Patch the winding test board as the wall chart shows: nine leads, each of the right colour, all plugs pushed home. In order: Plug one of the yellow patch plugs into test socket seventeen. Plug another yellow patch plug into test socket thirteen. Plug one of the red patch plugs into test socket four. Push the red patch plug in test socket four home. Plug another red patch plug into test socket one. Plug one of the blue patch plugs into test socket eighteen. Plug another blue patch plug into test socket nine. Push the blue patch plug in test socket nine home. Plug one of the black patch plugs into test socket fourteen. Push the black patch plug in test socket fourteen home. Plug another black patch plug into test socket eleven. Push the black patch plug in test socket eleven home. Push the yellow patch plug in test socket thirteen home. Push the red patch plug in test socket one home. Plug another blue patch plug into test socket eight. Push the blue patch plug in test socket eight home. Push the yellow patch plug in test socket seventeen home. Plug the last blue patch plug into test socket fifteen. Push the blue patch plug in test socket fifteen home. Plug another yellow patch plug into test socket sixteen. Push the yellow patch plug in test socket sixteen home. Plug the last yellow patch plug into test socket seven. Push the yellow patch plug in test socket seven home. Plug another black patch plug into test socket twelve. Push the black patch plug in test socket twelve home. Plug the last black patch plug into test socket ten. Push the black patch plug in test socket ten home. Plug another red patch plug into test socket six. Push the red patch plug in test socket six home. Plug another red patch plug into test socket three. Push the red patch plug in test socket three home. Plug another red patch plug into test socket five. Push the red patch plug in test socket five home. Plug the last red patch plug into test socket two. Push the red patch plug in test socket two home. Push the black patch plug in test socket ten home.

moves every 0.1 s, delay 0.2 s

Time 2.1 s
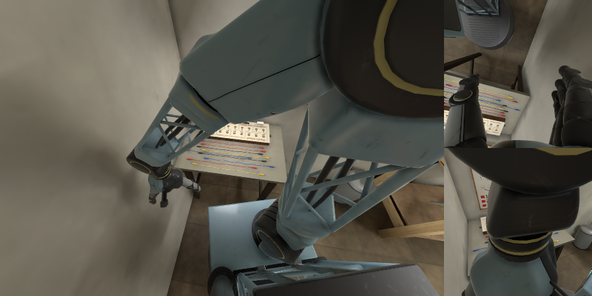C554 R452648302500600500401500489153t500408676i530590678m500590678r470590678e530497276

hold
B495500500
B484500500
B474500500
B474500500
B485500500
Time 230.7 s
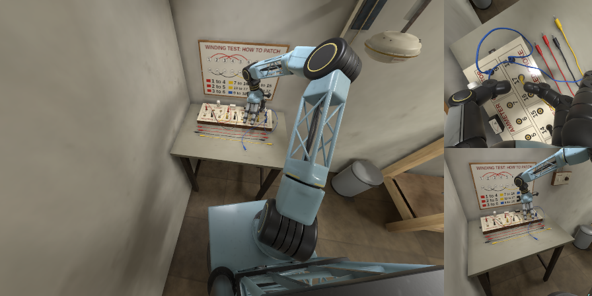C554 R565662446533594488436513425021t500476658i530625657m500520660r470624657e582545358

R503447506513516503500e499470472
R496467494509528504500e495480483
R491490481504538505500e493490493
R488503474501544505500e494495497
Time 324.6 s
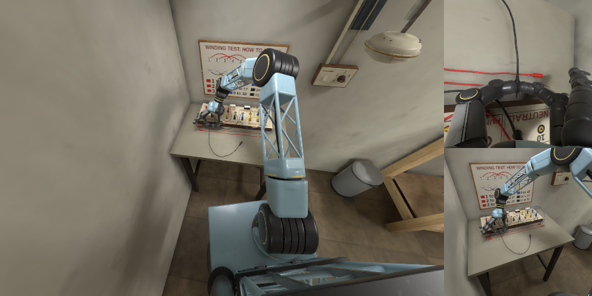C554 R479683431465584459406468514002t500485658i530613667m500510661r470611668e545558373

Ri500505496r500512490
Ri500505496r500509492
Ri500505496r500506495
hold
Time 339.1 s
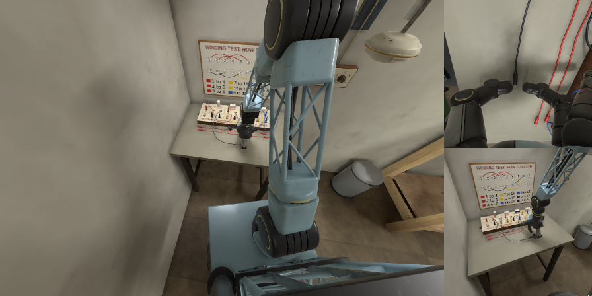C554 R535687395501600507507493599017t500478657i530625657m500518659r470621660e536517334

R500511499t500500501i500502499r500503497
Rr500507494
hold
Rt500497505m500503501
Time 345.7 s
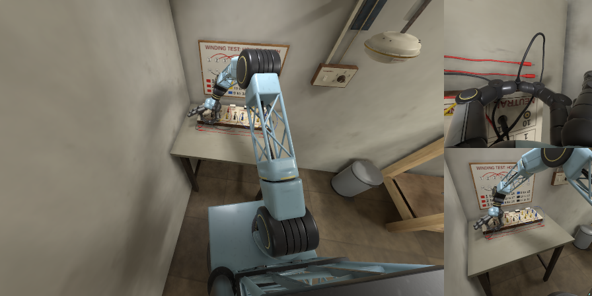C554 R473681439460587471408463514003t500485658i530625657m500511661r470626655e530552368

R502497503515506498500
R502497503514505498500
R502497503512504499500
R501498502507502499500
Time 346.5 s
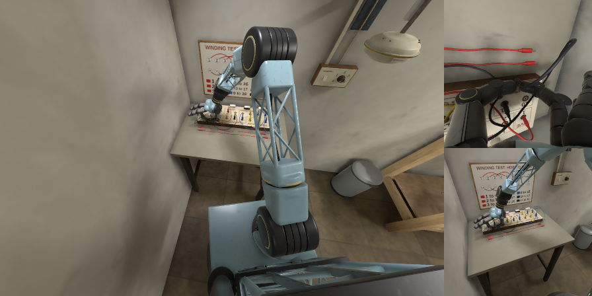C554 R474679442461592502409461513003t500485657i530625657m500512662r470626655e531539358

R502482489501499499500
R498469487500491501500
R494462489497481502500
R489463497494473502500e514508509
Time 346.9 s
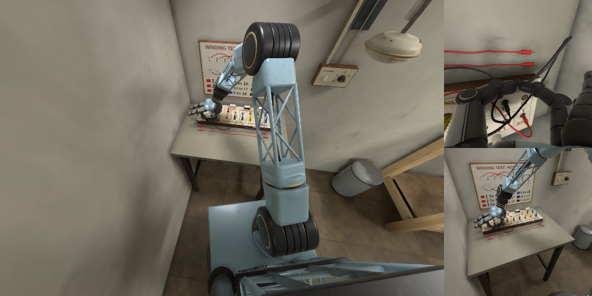C554 R475674439462592502408462511003t500485657i530625657m500512662r470626655e532534354

R485466504492467502500e512525524
R488476512492467500500e500536531
R490486517494470498500e486541531
R489493519495473496500
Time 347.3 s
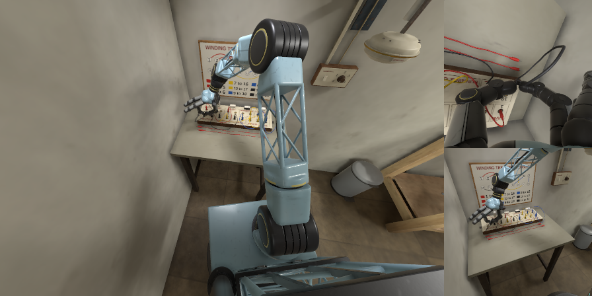C554 R469657438465591477413459472003t500486657i530625656m500512662r470626655e535541360

R491497521496475494500
R493501523499479492500
R495503524501482490500
R496505525502484489500
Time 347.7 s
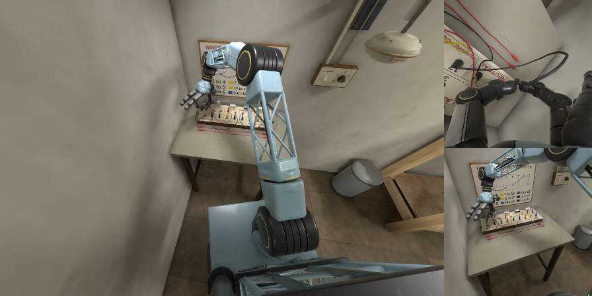C554 R466655446480591463425462446003t500486657i530625656m500512662r470626655e524559371

R497511525503487486500
R500521525506493482500
R502527523508497480500
R502526516507499484500e465544501
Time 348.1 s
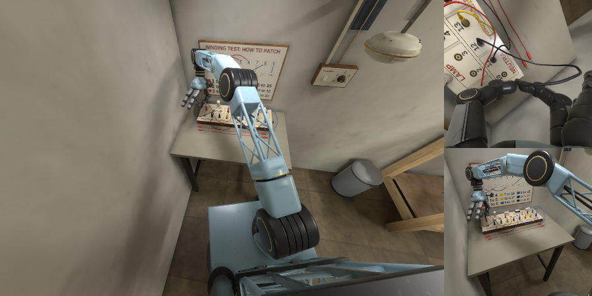C554 R466660459508594467432480429003t500486657i530625656m500512662r470626655e508581377

R500521508504499489500e475532497
R499511502502499494500e487516498
R500503501501500497500e496505498
R501500500501500499500e499499501
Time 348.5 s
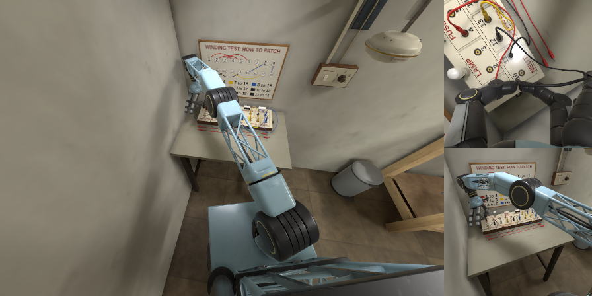C554 R467668463523593473431496427003t500486657i530625656m500512662r470626655e498595377

R500500500
hold
R500500498499500500500
R500503491495500501500
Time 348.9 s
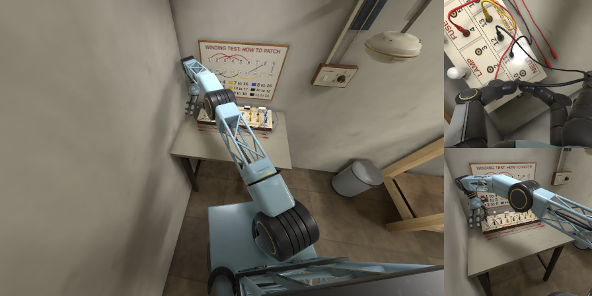C554 R467668463525593474431498427003t500486657i530625656m500512662r470626655e498595377

R500507486493500501500
R501512488494500501500
R500515493
R500515497
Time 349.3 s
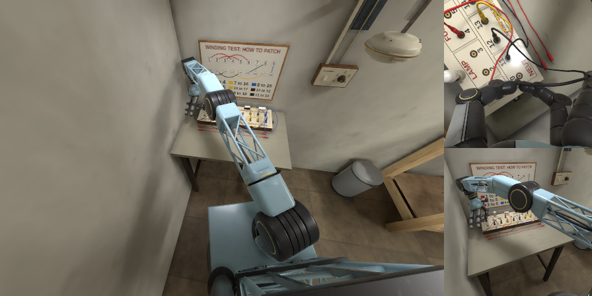C554 R467670459524591467432492428003t500486657i530625656m500512662r470626655e499596377

R500512499499500500500
R500509500
R500507500
hold
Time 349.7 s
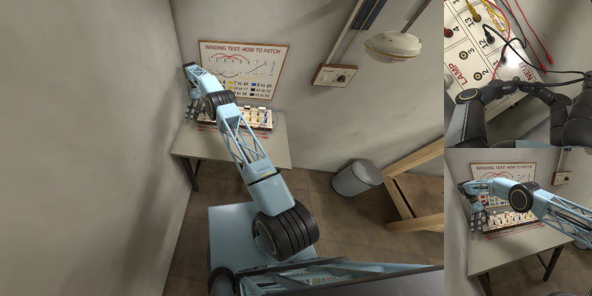C554 R467676458524591466431490428003t500486657i530625656m500512662r470626655e499598378

hold
hold
R500505500
R500508500
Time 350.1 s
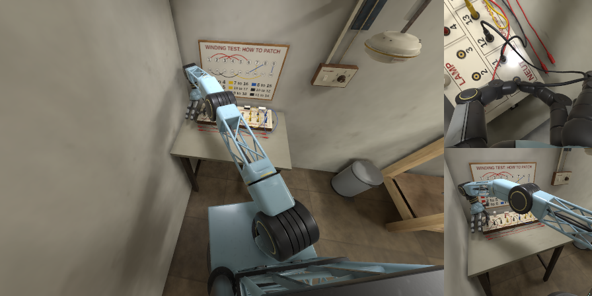C554 R467677458523591466431490428003t500486657i530625656m500512662r470626655e499598378

R500508500
hold
hold
R500501500t500501501m500489493r500499502
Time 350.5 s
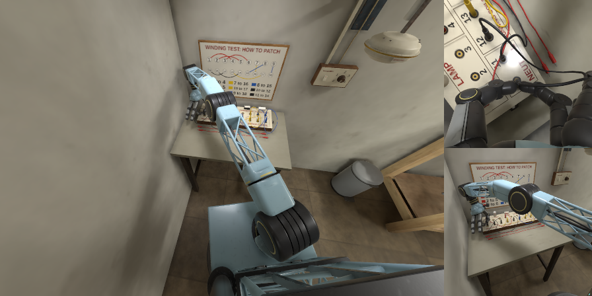C554 R467678458523591466431491428003t500486657i530625656m500512662r470626655e499599378

R500500500t500497502m500504498
R500500500t500492502m500509497
Rt500492501m500510498
Rt500493500m500506500
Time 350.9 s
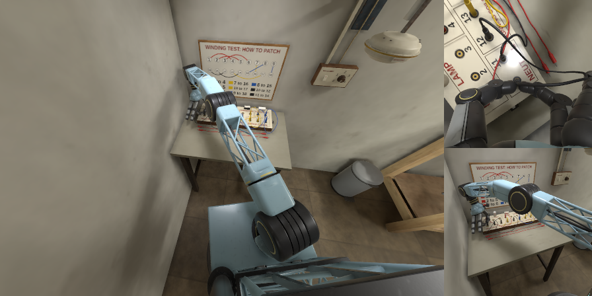C554 R467678458523591466431491428012t500482658i530625656m500516659r470625656e499598378

R501499500499500501500t500495500m500501501
R502494498499500504500
R502489496499500507500t500499500
R502490496499500506500
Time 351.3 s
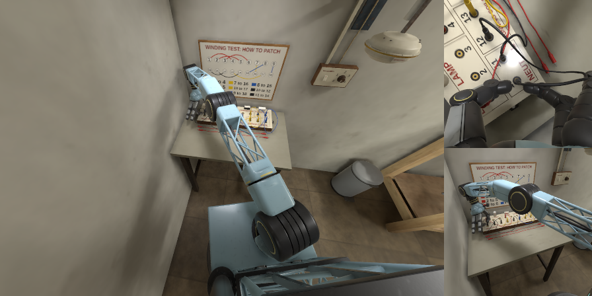C554 R467677458521591465431488428020t500476658i530625656m500519660r470625657e500596377

Rt500502500
Rt500503500
hold
hold
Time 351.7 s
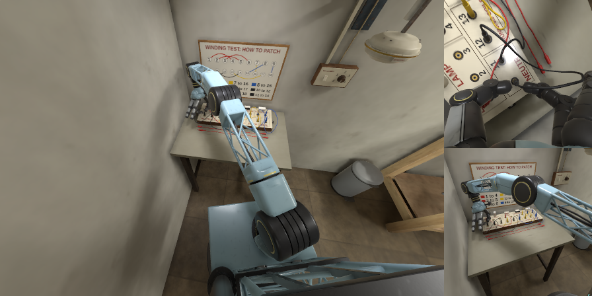C554 R468675457516592464432484428019t500477658i530625656m500519660r470625657e503590377

Rt500501500
Rt500503500m500497500
Rt500505500m500495500
hold
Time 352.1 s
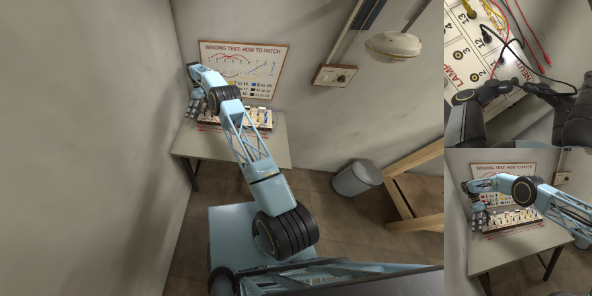C554 R468675457516592464432484428016t500479658i530625656m500519660r470625657e503591378

Rt500504500m500495500
Rt500504500m500495500
Rt500504500m500495500
Rt500501499m500495500
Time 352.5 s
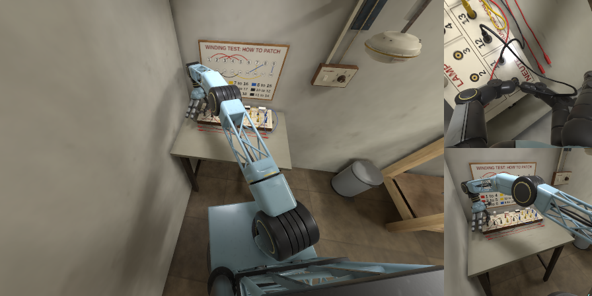C554 R468675457516592464432484428006t500484658i530625656m500513660r470625657e503591378

Rt500504497i500498502m500492496r500498501
Rt500510493i500494505m500484490r500495504
Rt500516490i500493506m500477484r500493506
Ri500492506m500478485r500492506
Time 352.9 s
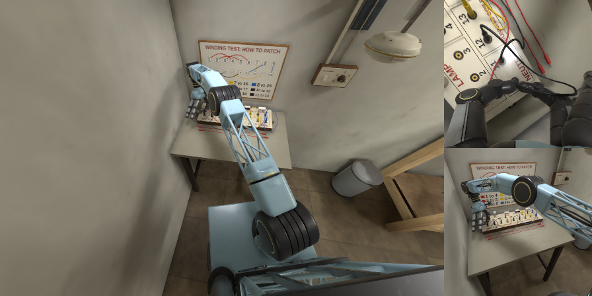C554 R468675457517592464432484428003t500484658i530623658m500510660r470622659e503591378

Ri500492506r500492506
R499501499t500516490i500492506m500478485r500492506
R499504499i500492505r500492505
R500507499i500492505r500492505
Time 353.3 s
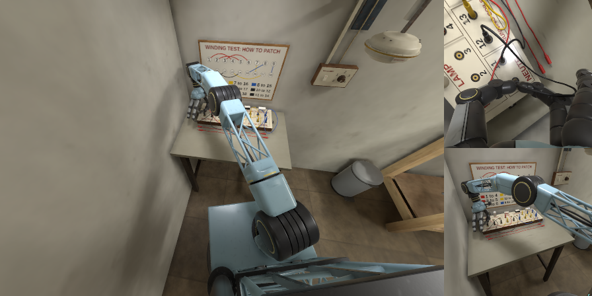C554 R468675457517592465432485428002t500484659i530612667m500510660r470612667e503591378

R500509499i500492505r500492505
R499511499i500492505r500492505
R499512499i500492505r500492505
R499511498i500492504r500494503
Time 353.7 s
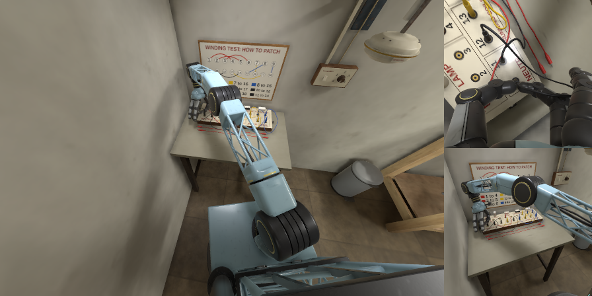C554 R468676458517592465432485428002t500485658i530604672m500510660r470603672e503591378

hold
hold
R500504499t500515491i500501500m500479487r500502499
R500500499t500507495i500512494m500490493r500512493
R500499498t500497499i500520488m500504499r500522486
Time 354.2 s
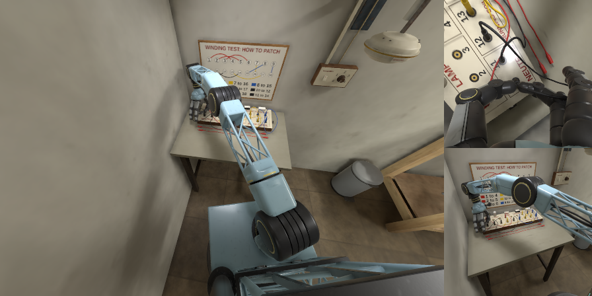C554 R467677458517592465432485428002t500485658i530596676m500510659r470597675e503591378

Rt500492501i500519488m500511501r500522485
Rt500492501i500515489m500512501r500515488
R500499500501500499500t500494500i500511491r500508493
R500493502504500496500t500498499m500503500
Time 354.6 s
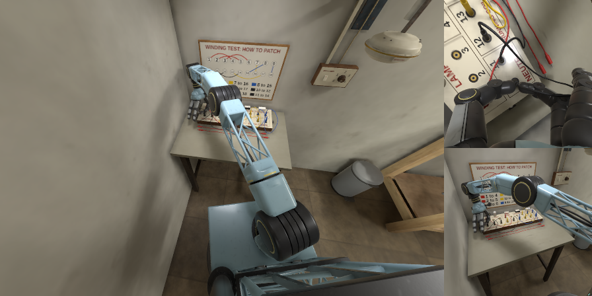C554 R468676457517592464432484428012t500481658i530616664m500516659r470619662e503591378

R499485503509500493500
R499477505514500490500
R501470507517500490500
R503458512516499492500
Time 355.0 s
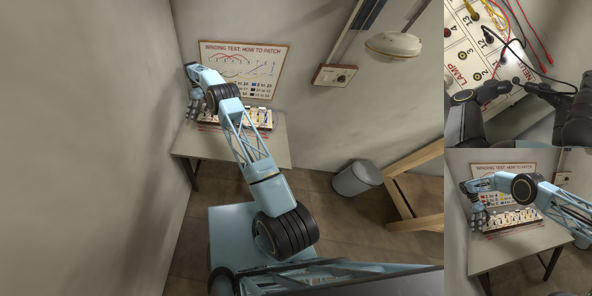C554 R468671458525594476431500427021t500477658i530624657m500521660r470624657e499581373

R507448514514500496500
R508449509513503501500
R507455502513506506500
R504468491512512509500
